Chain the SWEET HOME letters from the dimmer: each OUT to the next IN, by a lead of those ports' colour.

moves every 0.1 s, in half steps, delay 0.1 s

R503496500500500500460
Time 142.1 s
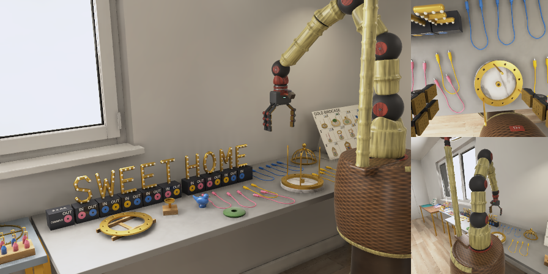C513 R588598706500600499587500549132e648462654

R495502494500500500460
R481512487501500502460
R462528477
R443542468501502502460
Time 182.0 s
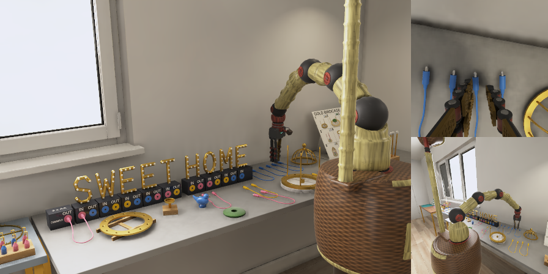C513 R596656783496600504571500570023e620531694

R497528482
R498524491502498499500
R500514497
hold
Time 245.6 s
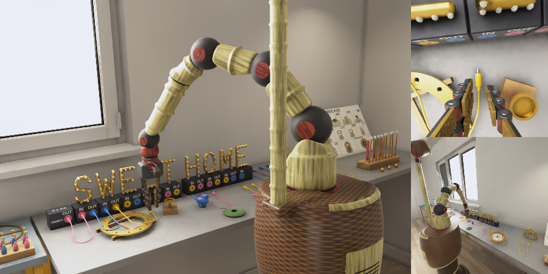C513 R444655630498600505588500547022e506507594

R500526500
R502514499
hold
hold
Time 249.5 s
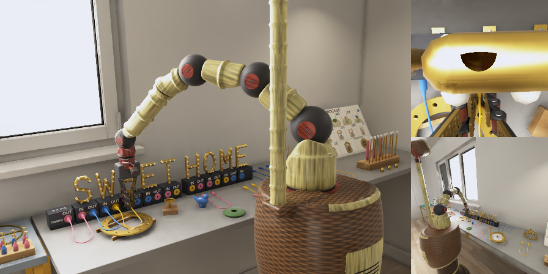C513 R421655633499600504584499554010e496520595

R488488520
R490490516
R495492506
R501494502
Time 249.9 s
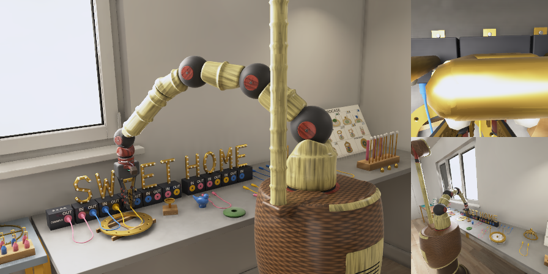C513 R421655634499600503584499554010e495521596

R503496498504500505500
R506496495
R506496495
hold
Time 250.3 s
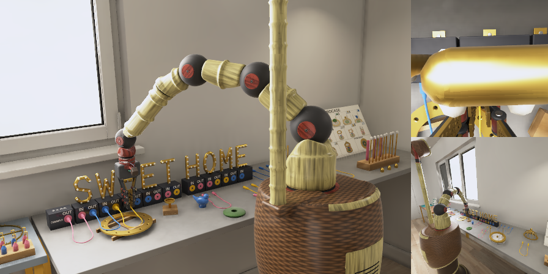C513 R421655634497600505584500554010e496519595

hold
R506496495500500500511
R505496496
hold
hold
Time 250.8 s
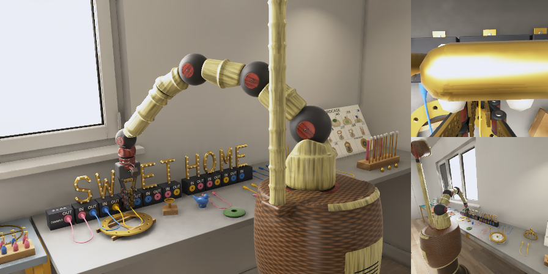C513 R421655634497600505584500554010e496519594

hold
hold
hold
hold
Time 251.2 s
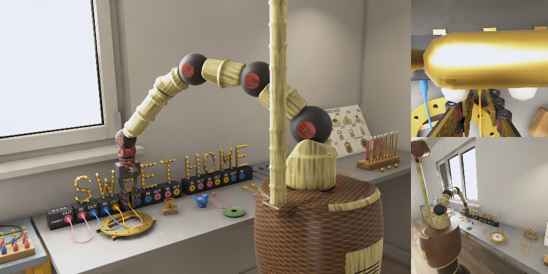C513 R421655633497600505584500554022e496519594

hold
hold
R506480495
R510464490
R516444478
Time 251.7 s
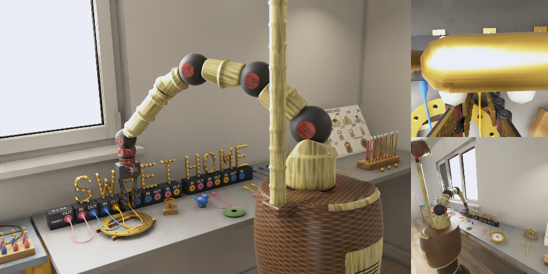C513 R421655633497600505584500554022e496518594

R524438466
R530436457
R533446451
R526458459
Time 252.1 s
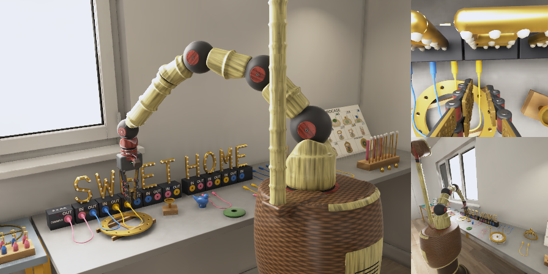C513 R425644627497600505584500554022e501507590

R519472472
R512486486
hold
hold
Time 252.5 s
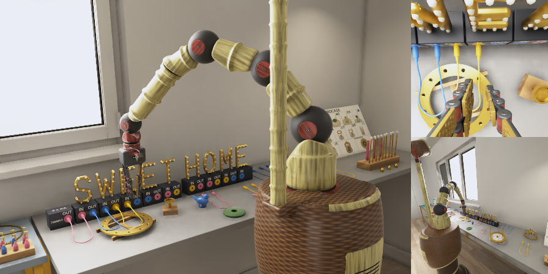C513 R429638621497600505584500554022e505500586

hold
B500499500
B500491500
B500476501
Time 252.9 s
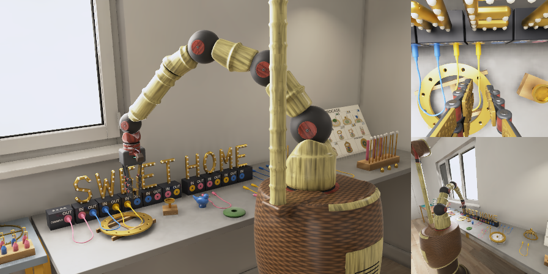C513 R429638621497600505584500554022e505501586

R507494502 B500460501
B500450501
B500449501
B500456501
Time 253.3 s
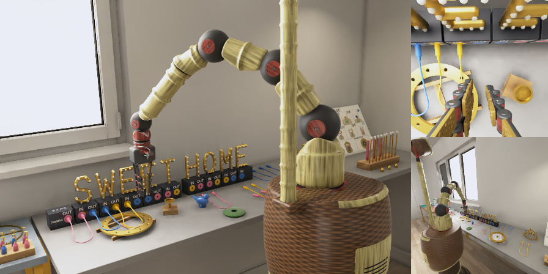C513 R441638628497600505584500554022e517500593

B500471501
B500487500
hold
hold
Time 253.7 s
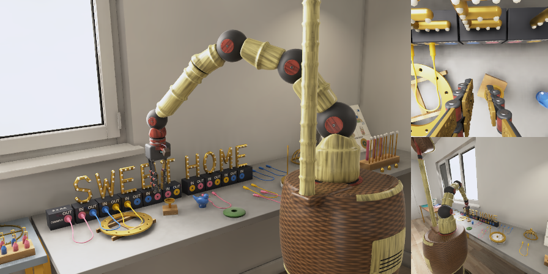C513 R452638635497600505584500555022e527501600

hold
hold
hold
hold
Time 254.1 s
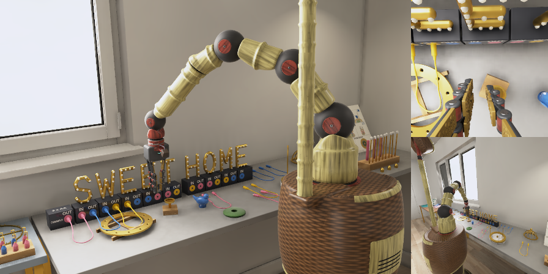C513 R451638634497600505584500555022e527500600

hold
R502476499
R505452504
R510418510500502500500
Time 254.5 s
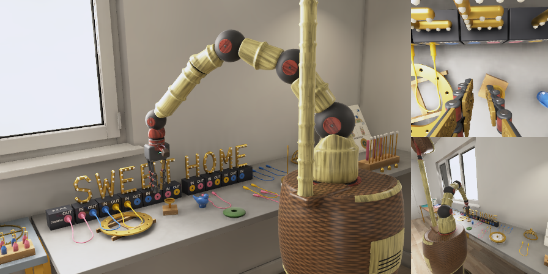C513 R451637634497600505584500555022e528500600

R521398517500504500500
R534386537
R551392556500502500500
R570414577499504498500
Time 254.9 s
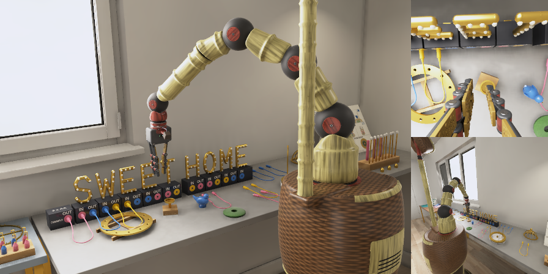C513 R455619638497600505585500553022e536489599

R580438590
R589466598499504498500
R590482603
R592492603502504499500
